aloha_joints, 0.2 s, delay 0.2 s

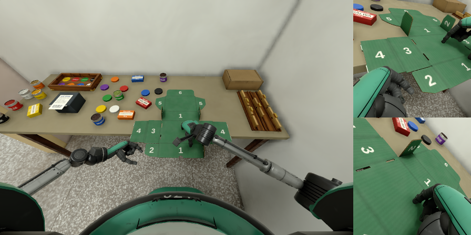R joints 22 36 -55 116 9 -65 44, 401 -51 795, 2 1 -100, 94 34 2, 64, tips 15 -9 123, 15 97 126, 6 44 75, -10 40 66, -21 39 60. L joints -26 57 -10 112 101 -34 -8, 297 187 782, -25 -70 -67, -97 23 12, 29, tips 15 -16 125, 15 -77 126, 6 -44 75, -10 -40 67, -21 -39 59. Torso joints 298. Base. Head 0 49. Camera 106 0 1345, 60 0 -80, 0 -100 0
[-0.453, 1.002, -0.166, 1.949, 1.762, -0.588, -0.146, 0.30, 0.015, -0.016, 0.125, 0.015, -0.077, 0.126, 0.006, -0.044, 0.075, -0.010, -0.040, 0.067, -0.021, -0.039, 0.059, 0.376, 0.636, -0.963, 2.028, 0.162, -1.137, 0.767, 0.67, 0.015, -0.009, 0.123, 0.015, 0.097, 0.126, 0.006, 0.044, 0.075, -0.010, 0.040, 0.066, -0.021, 0.039, 0.060, 0.298, 0.000, 0.000, 0.000, 0.000, 0.854]

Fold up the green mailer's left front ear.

[-0.423, 0.931, -0.207, 1.881, 1.762, -0.599, -0.227, 0.30, 0.015, -0.017, 0.124, 0.015, -0.077, 0.126, 0.006, -0.044, 0.075, -0.010, -0.040, 0.067, -0.021, -0.039, 0.059, 0.381, 0.629, -0.967, 2.007, 0.178, -1.142, 0.758, 0.65, 0.015, -0.008, 0.123, 0.016, 0.095, 0.126, 0.006, 0.044, 0.075, -0.010, 0.040, 0.066, -0.021, 0.039, 0.060, 0.298, 0.000, 0.000, 0.000, -0.003, 0.854]
